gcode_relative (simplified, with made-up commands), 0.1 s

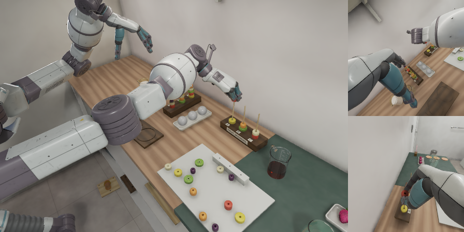R 1052 49 188, 46 11 -88, 24 -97 0, 8, tips 22 38 153, 23 78 155, 9 55 79. L 689 273 399, 0 0 -100, -100 0 0, 119, tips 21 14 152, 30 -130 154, 6 -130 154. Base. Camera 584 -699 756, 19 78 -60, 94 -32 -11

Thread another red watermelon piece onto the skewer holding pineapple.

T1 G91 G1 X0.0 Y-0.2 Z-1.5 A0.0 B0.0 C0.0 S0.0
